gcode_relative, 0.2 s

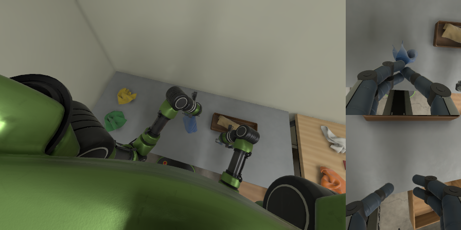R 344 -245 1024, 1 -26 -97, 4 -96 26, 30, tips 0 -24 146, 12 23 146, -12 23 146. L 410 15 1177, 25 0 -97, 1 -100 0, 0, tips 0 6 146, 12 -6 147, -12 -5 147. Base. Head 18 66. Camera 95 21 1822, 39 12 -91, 30 -95 0

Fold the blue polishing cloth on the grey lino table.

T1 G91 G1 X-0.5 Y0.0 Z0.1 A0.0 B0.0 C0.0 S30.2
T2 G91 G1 X-0.5 Y0.0 Z0.2
M100 (base) 26.7 12.3 0.1
